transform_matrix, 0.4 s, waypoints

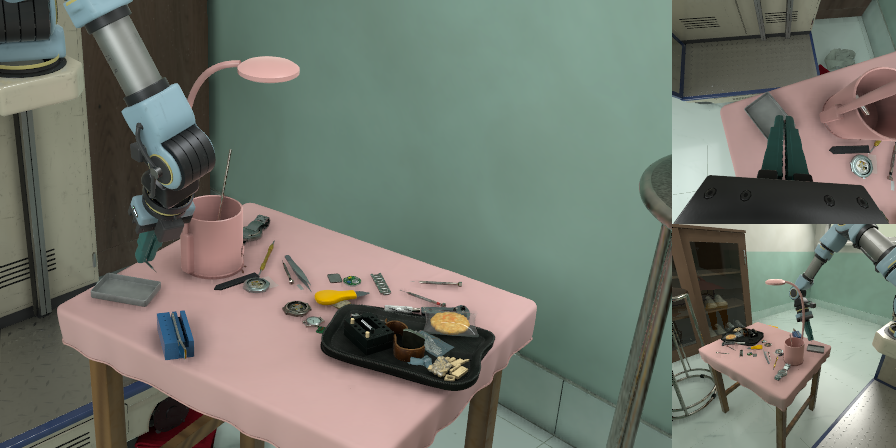R 128 -521 70, 9 53 -84, 98 -20 -2, 3. Camera -632 -1684 825, 63 63 -45, 72 -69 4
matrix: 0.179 0.979 0.093 0.128 0.825 -0.201 0.529 -0.521 0.537 -0.018 -0.844 0.070; gripper: 0.003

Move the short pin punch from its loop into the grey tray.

matrix: 0.064 0.997 0.046 0.107 0.829 -0.079 0.554 -0.488 0.556 0.002 -0.831 0.040; gripper: 0.000
